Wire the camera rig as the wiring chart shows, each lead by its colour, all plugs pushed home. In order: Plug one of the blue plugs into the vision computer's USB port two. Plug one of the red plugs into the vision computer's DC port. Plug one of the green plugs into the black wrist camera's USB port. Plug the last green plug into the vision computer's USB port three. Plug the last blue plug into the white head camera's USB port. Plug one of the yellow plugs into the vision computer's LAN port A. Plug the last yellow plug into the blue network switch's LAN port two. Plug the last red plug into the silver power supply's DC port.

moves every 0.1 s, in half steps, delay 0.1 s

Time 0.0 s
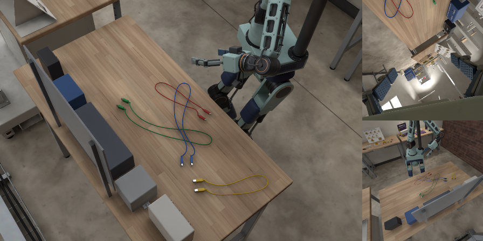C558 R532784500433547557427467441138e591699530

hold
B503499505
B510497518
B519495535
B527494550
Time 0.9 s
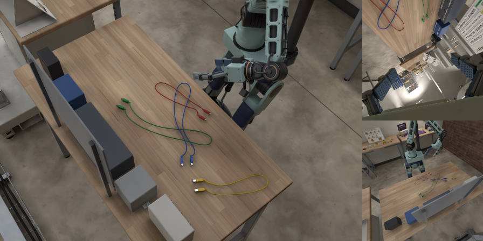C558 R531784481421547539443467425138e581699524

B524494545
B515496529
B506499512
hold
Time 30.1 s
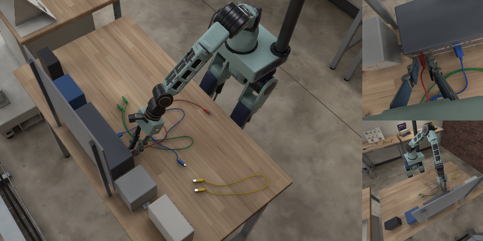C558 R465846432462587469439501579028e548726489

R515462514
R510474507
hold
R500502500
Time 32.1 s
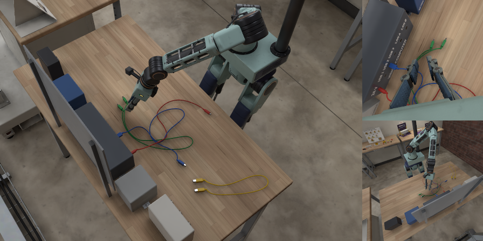C558 R457837481460591511533504594026e563734479

R471528573510544507500e484574460
R473536569510540507500e477574465
R480544551507530507500e480566472
R488548531504518505500e480552482
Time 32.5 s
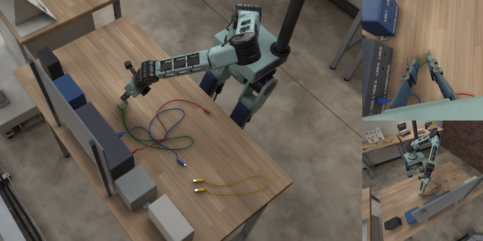C558 R451844496462588530561500579026e558750471

R495530514502508503500
hold
R500500500
hold
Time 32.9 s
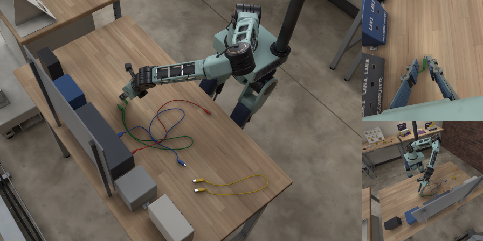C558 R450849499462586534566500575026e557754470

R500502500
R502508499500506500500
R500514497500514500500
R500520497499520498500
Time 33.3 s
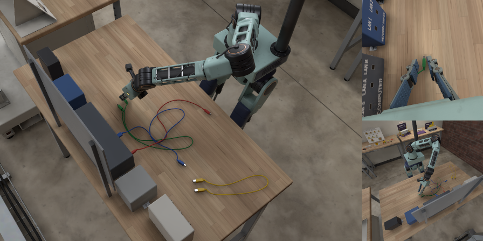C558 R450850499464586535570500572026e557756469

R499522498499524498500
R499522498500524500500
R499524498501522502500
R499524498500514500500
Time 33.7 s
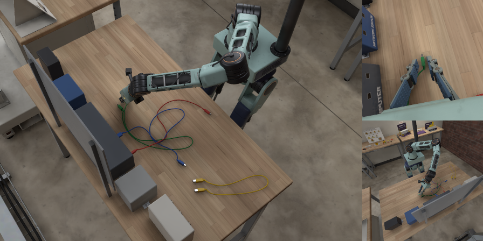C558 R450855498471586541581499558026e553765468

R500520500
R500512500
hold
hold
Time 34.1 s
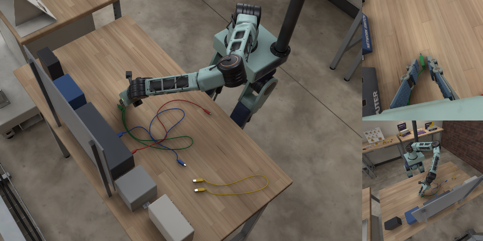C558 R450858498472586542583499556026e552767468

R500500500498500501474
hold
hold
hold
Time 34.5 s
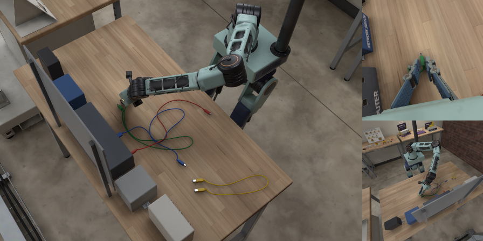C558 R450858498472587541583500556010e552766468

hold
hold
hold
hold
R492476506500496500500
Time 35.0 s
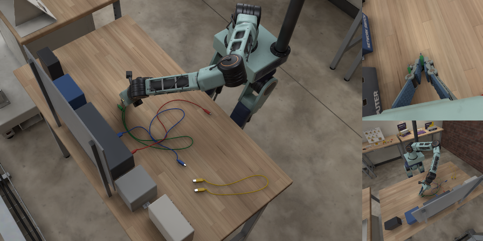C558 R450858498472587541583500556009e552766468

R483452514499488498500
R470446527493474497500
R458454538492460499500e474416536
R453466541493454500500
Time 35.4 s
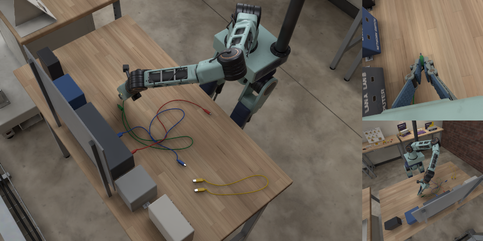C558 R445849502467588534573501568009e548753473

R453474541495452504500
R453480541497448507500
R453482541503448510500
R456484539509450513500
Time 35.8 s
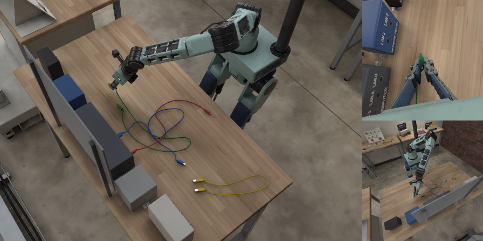C558 R435844511455588516543506590009e537732489

R458488538513450515500
R458490538518452519500
R457488536522454521500
R461486528526458523500
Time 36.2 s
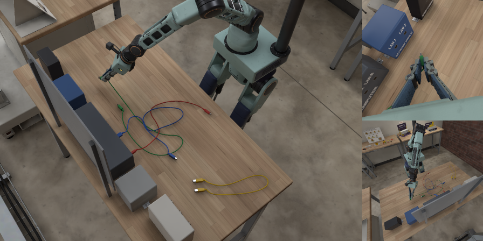C558 R425842519440579507508497600009e524719516

R462486525530462525500
R463492524535468524500
R465496523538472525500
R466496525543476526500
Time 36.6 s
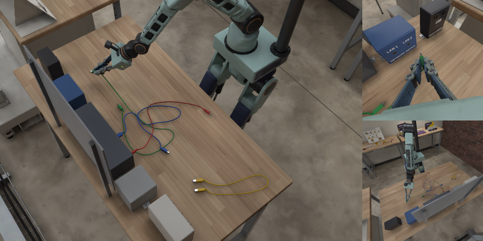C558 R417839525425566506484472595009e517721523

R468494523545480524500
R466494522546484523500
R466494522546488523500
R468494523551492523500
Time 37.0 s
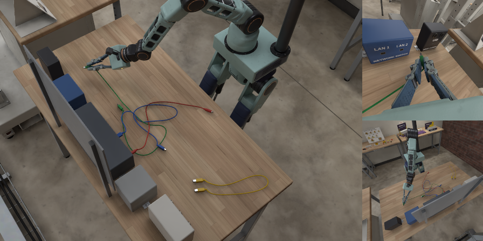C558 R409838530413548513478440577009e514731512

R466494522551494520500
R466494522553498519500
R463496524552502517500e494586440
R462496525552504514500
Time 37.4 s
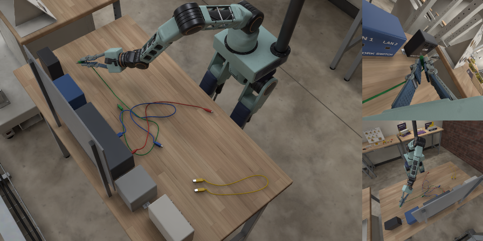C558 R402837536407528524486413546009e513748498

R462494525553506511500
R462496525549508509500
R465498523541508505500
R479500515524506502500
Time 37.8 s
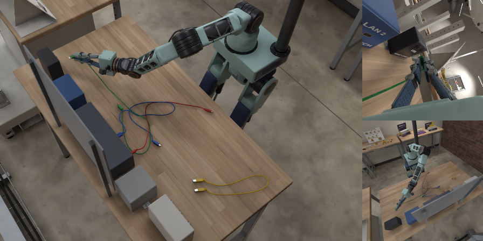C558 R393836542407510535494401511009e511766491

hold
hold
R500500500500500500500
hold
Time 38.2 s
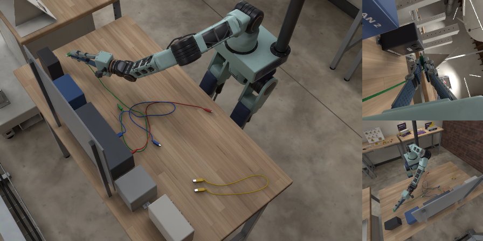C558 R391836543408507537495400505009e511768491

R498498501
R491492509
R483486514
R484478519500498497500
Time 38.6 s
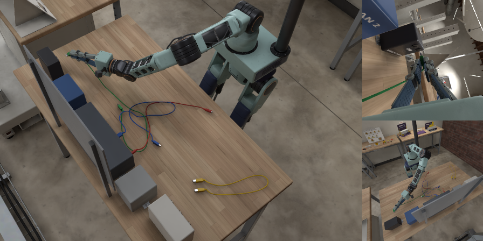C558 R390835544408507538495400504009e510767492

R487474519
R494482512
hold
hold
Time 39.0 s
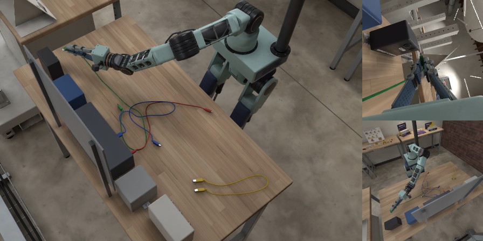C558 R388831547407508537493400504009e510764494

R500500500
hold
hold
hold
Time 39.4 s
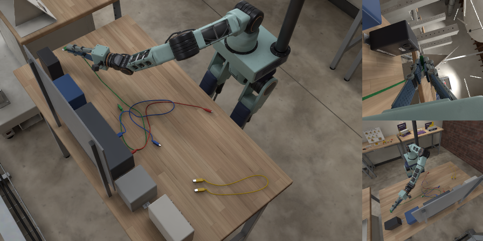C558 R388831547407508537494400504009e510764494

R494522505
R485546511
R483566517
R484572519
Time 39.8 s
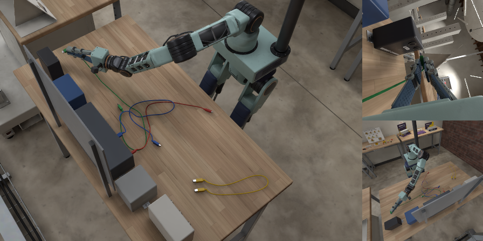C558 R385839549407507537494400504009e506772496

R481568511
R477556499
R475538489499500498500
R474520482
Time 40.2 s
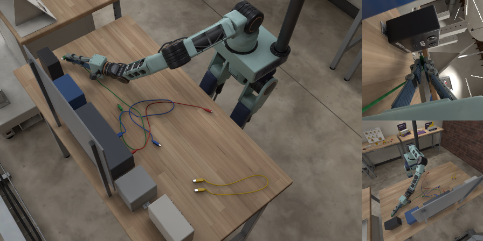C558 R380852550407507537494400504009e502784500

R483506487
hold
hold
hold
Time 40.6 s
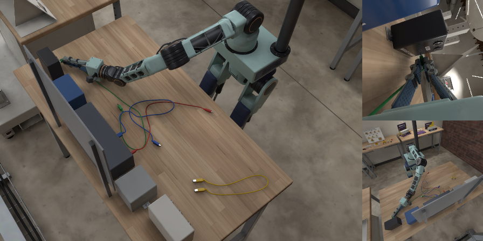C558 R378853548407508537493400505009e502785500

hold
R495500496
R493500493
R493500493
R493500493501500502500
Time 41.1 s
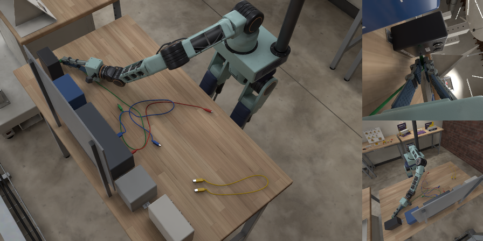C558 R377853547407508537493400505009e501785501

R489500491
R486500488
R486498488
hold
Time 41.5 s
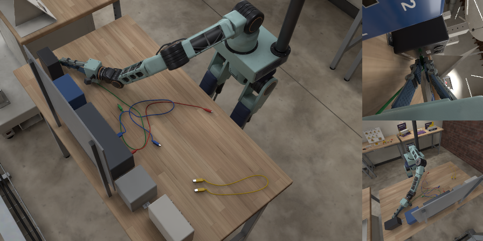C558 R376853546408507538494400504009e501787501

hold
hold
R486498488
R482498481
R481498477
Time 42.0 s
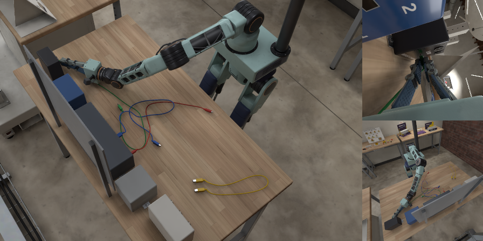C558 R376853546408507539494400504009e501787501

R481498477
R482498478
R484498482
R491498491
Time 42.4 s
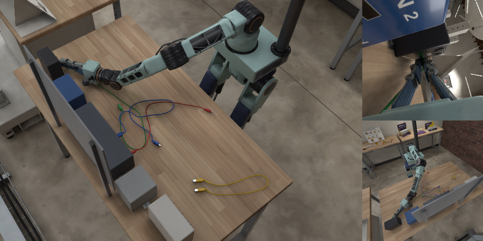C558 R375853545408507539494400505009e501787502

R500498503
R501498504
R501498504
hold
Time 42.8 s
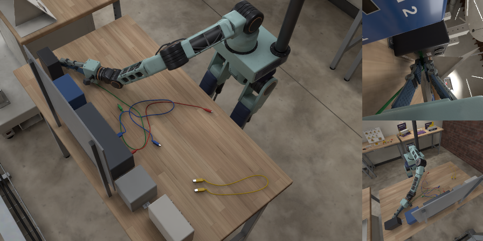C558 R375853545407507537494400504009e501787501

hold
hold
R502498503500502500517
R504498502
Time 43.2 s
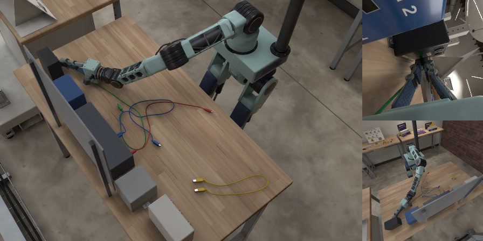C558 R375853545407507537494400504009e501786501

R508498497
R516500491
R528496487
R537494486
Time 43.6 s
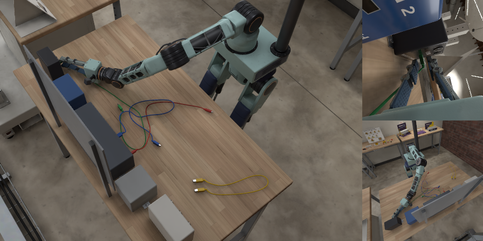C558 R378852545408508537494400504026e503784499

R525494490500500500500
R508498497
hold
hold
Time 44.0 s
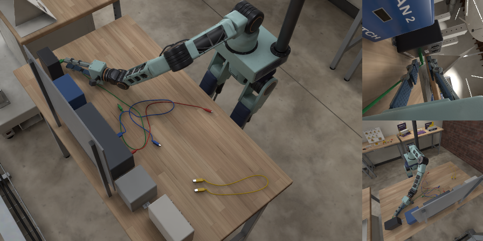C558 R382851543407508537494400504026e505783496

R515482497492500499500
R531466495479500495500
R544462486467500492500
R552470480457502489500
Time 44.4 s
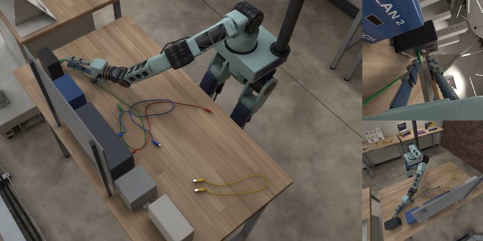C558 R387846542408513536492401515026e508770495

R555476473453504487500
R552480470452508485500
R549486469452512485500
R547490469451514483500
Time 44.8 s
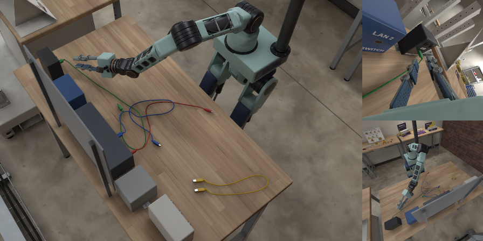C558 R398841536411534532484414548026e514746498

R545492467451516483500
R545492467454520484500
R546494464456524483500
R543496464456526483500e534460505
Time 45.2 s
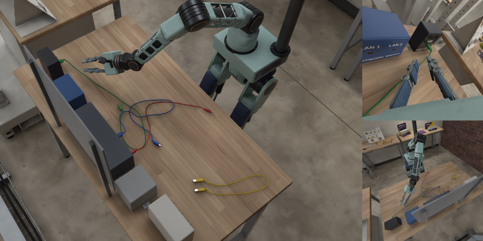C558 R409839528420554528484438577026e520732503

R541498465459528485500e527464510
R539498465463530487500e514466527
R541500461466534487500
R544502461466536487500
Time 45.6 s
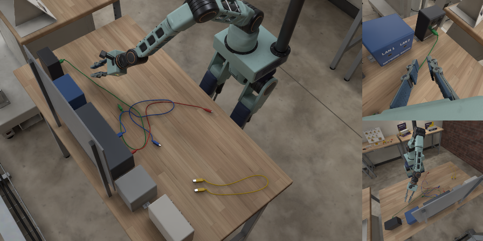C558 R418838520432569525498465593026e524724508

R546502457469538488500
R545502453472540488500
R545504450474544491500
R545506450478544494500
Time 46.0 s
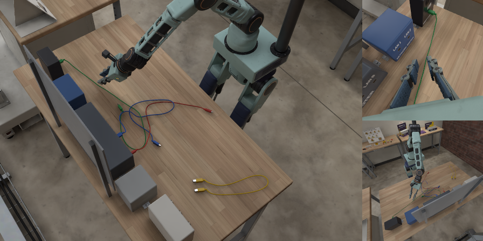C558 R428838509446580526525486596026e523721515

R547508446481544494500
R548512443485544496500
R548520441487544499500e504524458
R544526441491540501500e505530452
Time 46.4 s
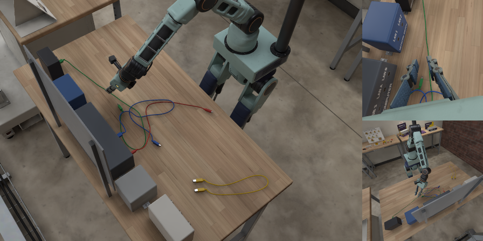C558 R438840497458585531555496583026e524724509

R534534455496530501500e501532460
R523540471496520501500e497532468
R511530485498510501500
hold
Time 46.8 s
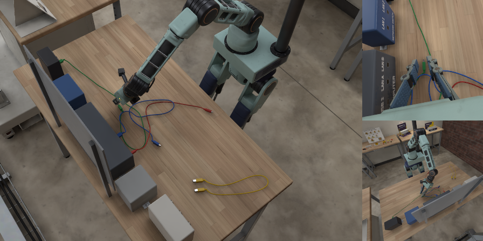C558 R445848489465586536571500570026e524730502

R500502500
hold
hold
R500508497499506498500
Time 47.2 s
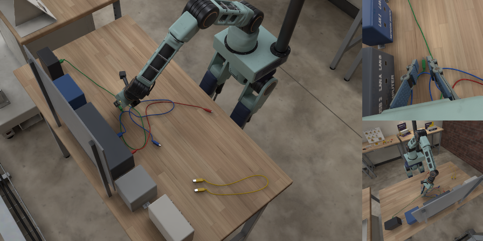C558 R445849488465586536571500570026e523730502

R503520493499512498500e483518497
R501530494498516501500e475528496
R499534496498518501500e472532498
R499532498500514500500e474530501
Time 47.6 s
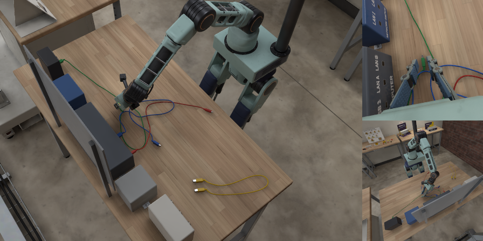C558 R445853487468587539578500563026e519736501

R499528498500506500500e481522501
R500518500e491510501
hold
hold
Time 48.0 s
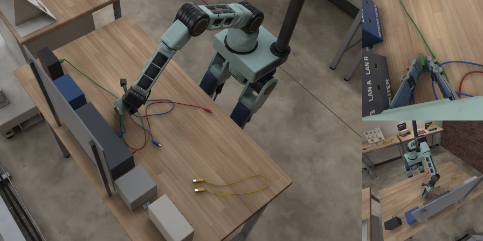C558 R445858487470587540581500559026e516739501

R500500500500500500474
hold
hold
hold
